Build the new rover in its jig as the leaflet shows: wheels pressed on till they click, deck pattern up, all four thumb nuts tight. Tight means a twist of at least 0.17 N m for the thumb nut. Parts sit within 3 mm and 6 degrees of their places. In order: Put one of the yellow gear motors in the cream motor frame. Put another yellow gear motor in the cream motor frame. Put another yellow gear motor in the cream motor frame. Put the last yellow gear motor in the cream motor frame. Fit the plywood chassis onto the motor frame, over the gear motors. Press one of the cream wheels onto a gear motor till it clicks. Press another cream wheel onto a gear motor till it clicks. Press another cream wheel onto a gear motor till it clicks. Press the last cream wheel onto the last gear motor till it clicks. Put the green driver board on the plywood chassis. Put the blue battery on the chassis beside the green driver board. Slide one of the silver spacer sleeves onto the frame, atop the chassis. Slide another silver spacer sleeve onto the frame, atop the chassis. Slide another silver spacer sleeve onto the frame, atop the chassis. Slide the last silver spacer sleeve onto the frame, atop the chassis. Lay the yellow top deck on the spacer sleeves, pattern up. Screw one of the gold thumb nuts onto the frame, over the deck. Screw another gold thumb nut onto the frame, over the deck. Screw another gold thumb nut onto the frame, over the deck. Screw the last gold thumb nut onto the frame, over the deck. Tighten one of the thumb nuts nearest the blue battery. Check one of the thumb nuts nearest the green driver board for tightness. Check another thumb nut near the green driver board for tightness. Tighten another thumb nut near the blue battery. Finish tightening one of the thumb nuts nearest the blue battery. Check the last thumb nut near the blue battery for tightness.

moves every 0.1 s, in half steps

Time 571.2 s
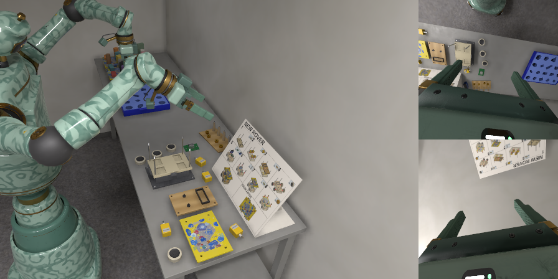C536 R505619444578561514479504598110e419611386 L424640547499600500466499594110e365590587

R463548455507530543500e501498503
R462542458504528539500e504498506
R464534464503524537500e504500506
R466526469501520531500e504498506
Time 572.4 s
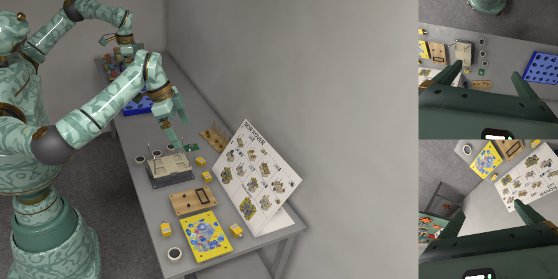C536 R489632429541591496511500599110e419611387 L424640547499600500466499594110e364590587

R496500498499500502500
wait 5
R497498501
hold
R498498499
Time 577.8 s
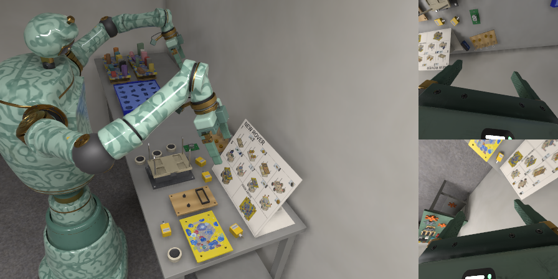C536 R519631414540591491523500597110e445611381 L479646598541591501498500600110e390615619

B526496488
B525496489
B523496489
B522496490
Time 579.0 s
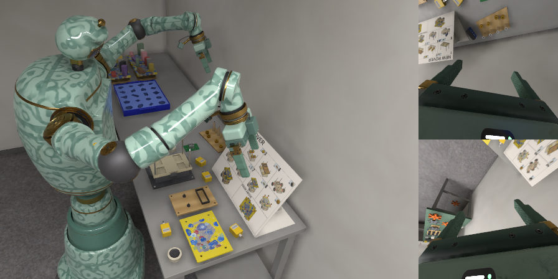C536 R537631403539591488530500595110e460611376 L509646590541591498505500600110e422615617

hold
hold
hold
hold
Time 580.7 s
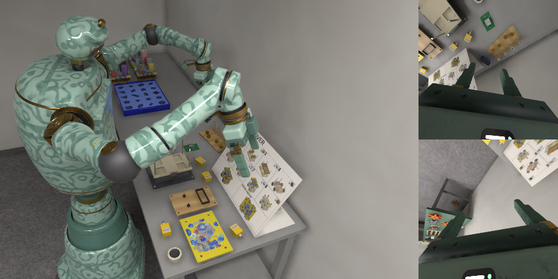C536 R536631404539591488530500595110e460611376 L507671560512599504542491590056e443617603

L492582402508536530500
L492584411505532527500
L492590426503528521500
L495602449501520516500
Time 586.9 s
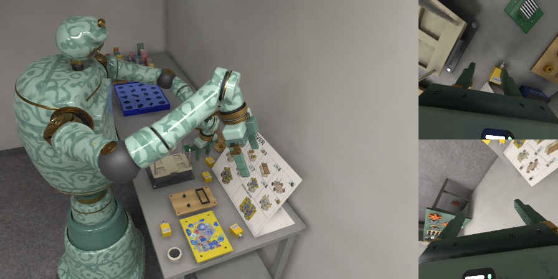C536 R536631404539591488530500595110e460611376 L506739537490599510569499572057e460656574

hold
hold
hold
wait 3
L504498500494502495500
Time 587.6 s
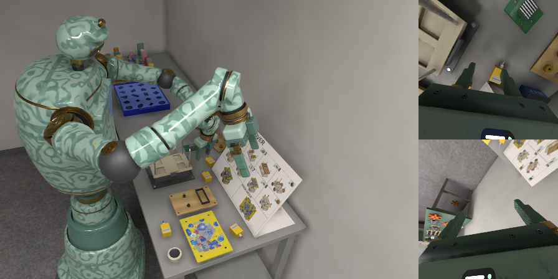C536 R536631404539591488530500595110e460611376 L506739537491599509569500572057e460656574

L514498502483506488500
L528498506473514477500
L537498506462518467500
L537498506460518467500
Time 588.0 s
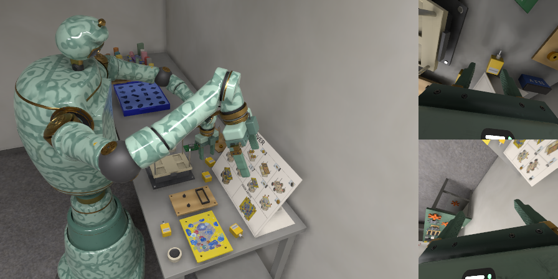C536 R536631404539591488530500595110e460611376 L511739538505600492575502566057e455658584

L534496507464516468500
L523496504477512478500
L512496503489506486500
hold
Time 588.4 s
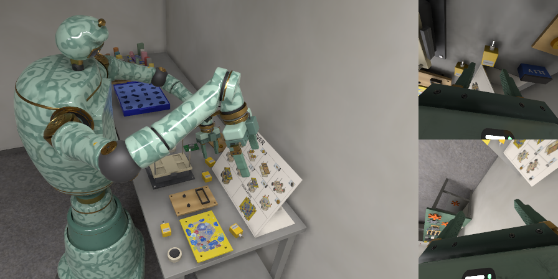C536 R536631404539591488530500595110e460611376 L516739539519594473581500559057e449662591

hold
L500500500498500499500
hold
hold
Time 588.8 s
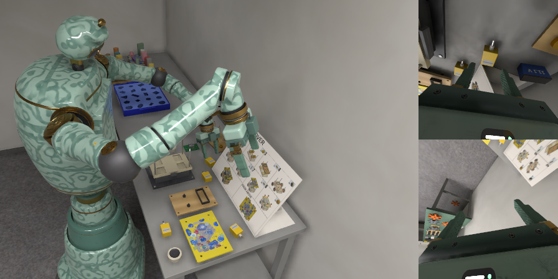C536 R536631404539591488530500595110e460611376 L517739539520594472581500559057e448663591

hold
L498504499
L499512497
L501524498500502500500
L501532498
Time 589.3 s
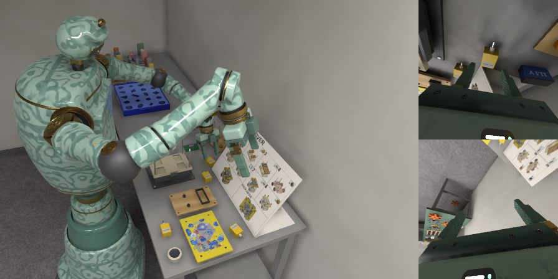C536 R536631404539591488530500595110e460611376 L517742539520594472581500558057e448664590

L501536498
L498536499
L500524500500500500500
L499516502
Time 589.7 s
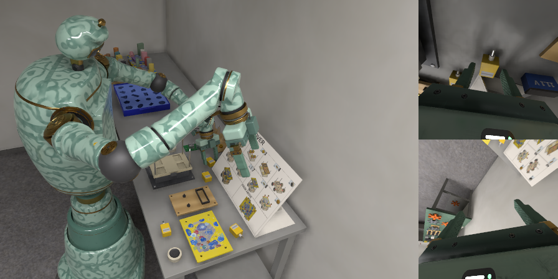C536 R536631404539591488530500595110e460611376 L517748538520594472581500558057e448668587

L500506500
hold
hold
L498498499500500500464
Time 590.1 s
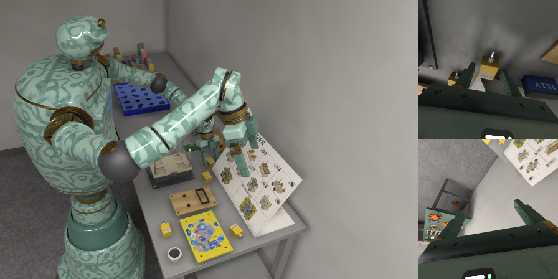C536 R536631404539591488530500595110e460611376 L517750538520594472581500558057e448669587

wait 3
L500500500
hold
hold
L500496500
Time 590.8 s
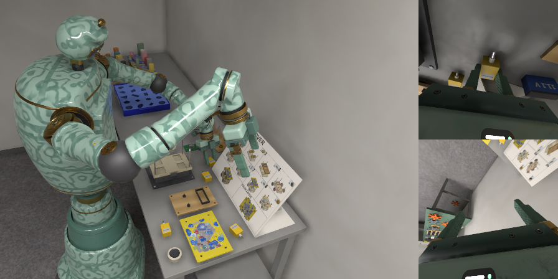C536 R536631404539591488530500595110e460611376 L517750538520594472581500558033e448669587

L500488500
L500476500e504482511
L497466501e504476515
L497462501
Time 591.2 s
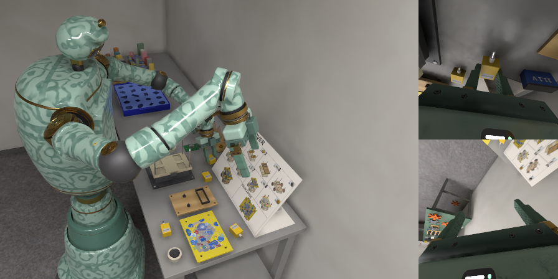C536 R536631404539591488530500595110e460611376 L517744538520594472581500558033e449666589

L498462499
L498472499
L499482502
L500492500
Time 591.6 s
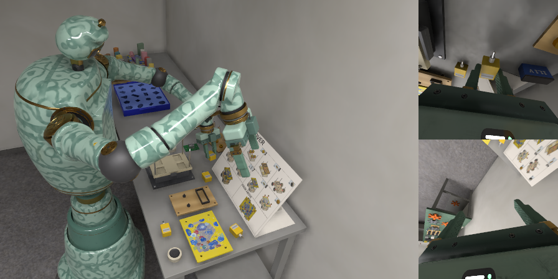C536 R536631404539591488530500595110e460611376 L517739538520594472581500558033e449663591

L500496500
hold
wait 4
L497492503
L491488505
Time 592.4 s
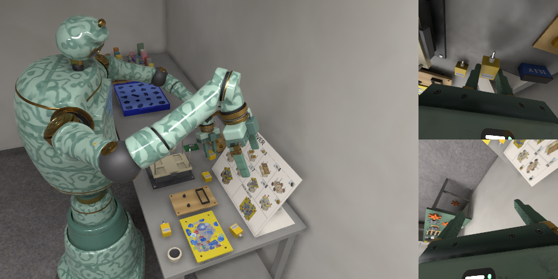C536 R536631404539591488530500595110e460611376 L517738539520594472581500558033e449662591

L482496516
L471514524
L471536526
L474548523
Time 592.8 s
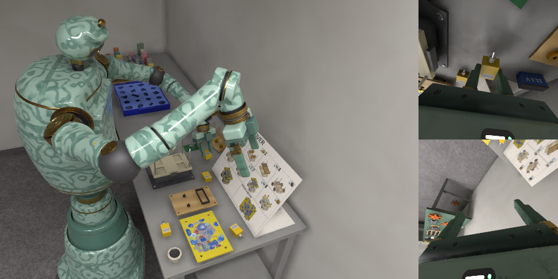C536 R536631404539591488530500595110e460611376 L511743543519594472581500558033e445663595

L485538513
L493520506
L497508501
hold
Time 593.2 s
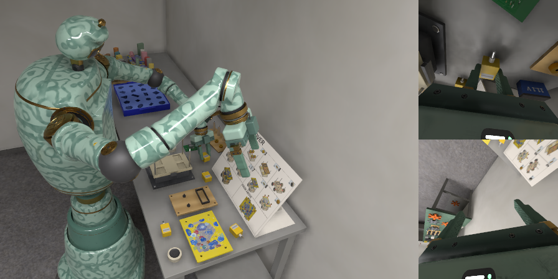C536 R536631404539591488530500595110e460611376 L510747545520594472581500558033e443666596

hold
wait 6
L498502499
L498504499
L500508500
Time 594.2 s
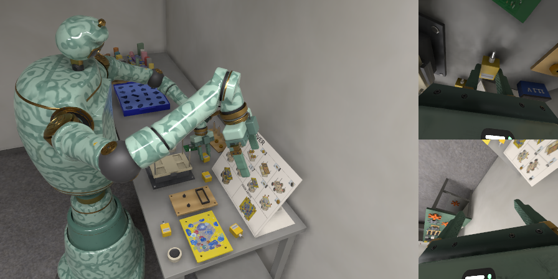C536 R536631404539591488530500595110e460611376 L510748544519594472581500558033e443667595

L500510500
L500510500498500499500
L500510500
L498498499500500500500
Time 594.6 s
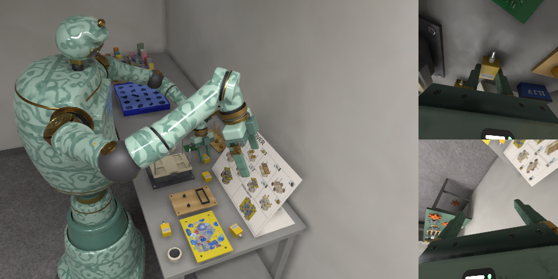C536 R536631404539591488530500595110e460611376 L510749544520594472581500558033e443668595

hold
hold
L499500502
hold
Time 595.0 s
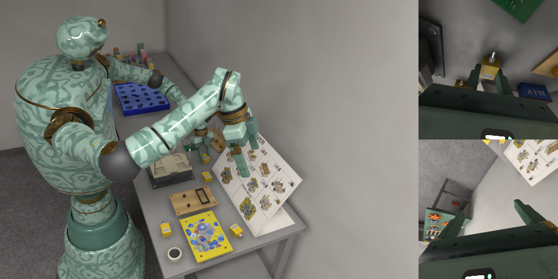C536 R536631404539591488530500595110e460611376 L510749544520594472582500558033e443668595

hold
L500500500500500500512
hold
hold
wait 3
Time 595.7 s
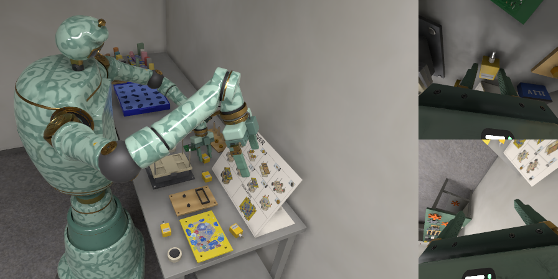C536 R536631404539591488530500595110e460611376 L510750545520594472581500558045e443668595

L498498499
hold
hold
hold
L500488500
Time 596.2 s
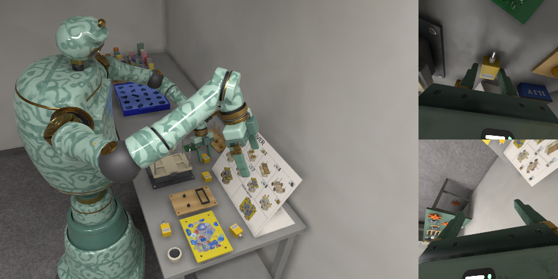C536 R536631404539591488530500595110e460611376 L510749544520594472582501558045e443668595

L500474500
L500460500507500503500
L498454499517502512500
L499462497529502522500
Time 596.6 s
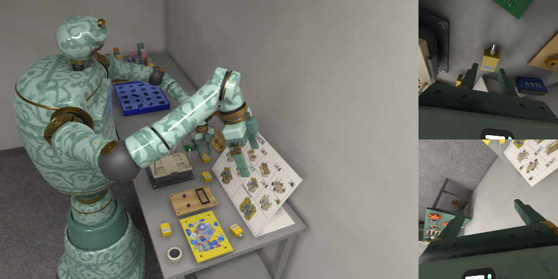C536 R536631404539591488530500595110e460611376 L510742545516596477582500558045e445663595

L502474496541500530500
L502488496544500529500
L501496498539500526511
L498500499527500519500
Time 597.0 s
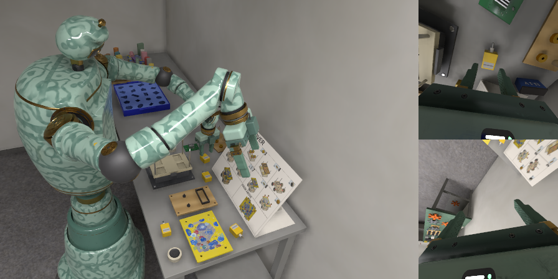C536 R536631404539591488530500595110e460611376 L510739544499600502582500557045e457658580

L500500500516500509500
hold
hold
hold
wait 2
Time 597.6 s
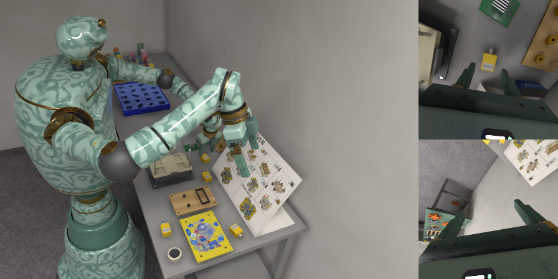C536 R536631404539591488530500595110e460611376 L510739544492599511582500558056e459657576

L498504499
L500512500
L500524500
L500532500
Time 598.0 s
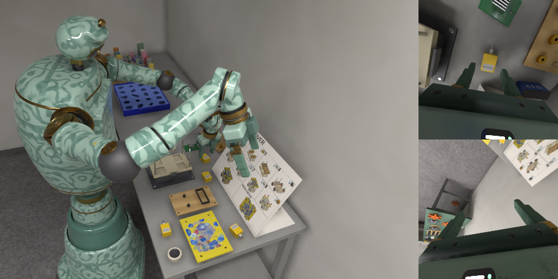C536 R536631404539591488530500595110e460611376 L510742544492599511582500558056e459659574

L500536500
L500534500
L502524501
L500514500
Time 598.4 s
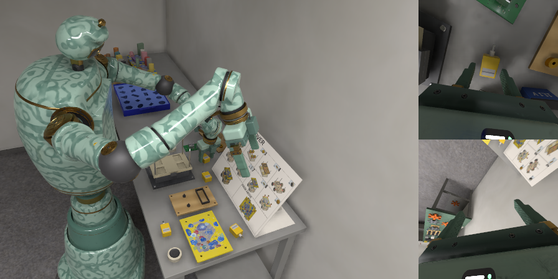C536 R536631404539591488530500595110e460611376 L511749544492599511582500558056e458664571

hold
hold
hold
L500500500500500500464
hold
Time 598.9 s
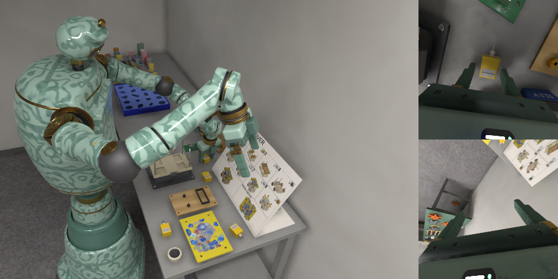C536 R536631404539591488530500595110e460611376 L511750544492599511582500558056e458664571

hold
hold
hold
hold
L499484502
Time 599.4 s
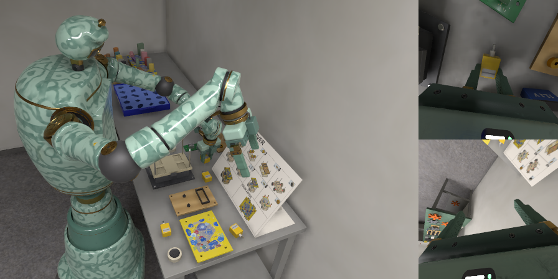C536 R536631404539591488530500595110e460611376 L511750544492599511582500558033e458664571

L497466501
L498438499e506458525
L498412499
L496390498
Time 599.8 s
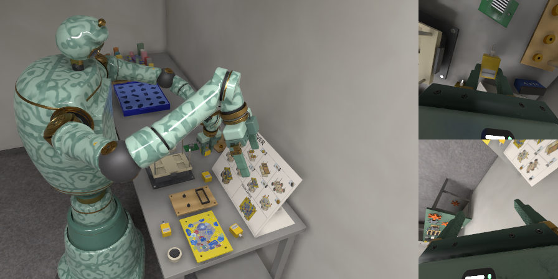C536 R536631404539591488530500595110e460611376 L511735544493599511582499558033e459656576

L487380494499502502500
L468384488501506503500
L451396478501510503500
L429408468501512503500
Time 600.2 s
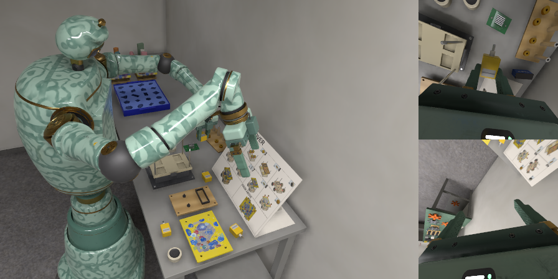C536 R536631404539591488530500595110e460611376 L503712540494599512585499553033e458642584

L415416459499514502500
L405422457499516502500
L407432458500516504500
L418458463500514504500
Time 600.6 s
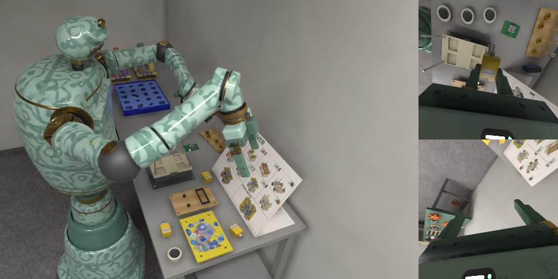C536 R536631404539591488530500595110e460611376 L485697531495599512590499543033e456630589

L437494469501512503500
L460544482
L480586491499504502500
L493610497
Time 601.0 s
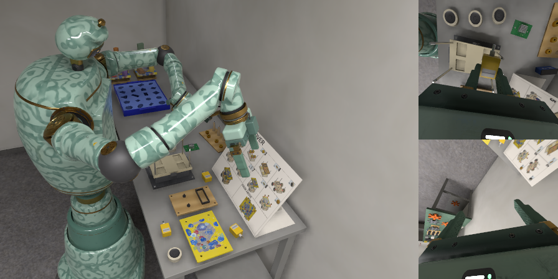C536 R536631404539591488530500595110e460611376 L478708528494599513592501539033e457634587

L499612497
L498600499
L498576499
L498550499
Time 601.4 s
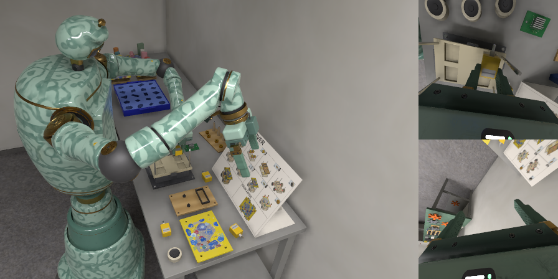C536 R536631404539591488530500595110e460611376 L477726528494599513592501539033e457648585

L500524500
L500506500
hold
hold
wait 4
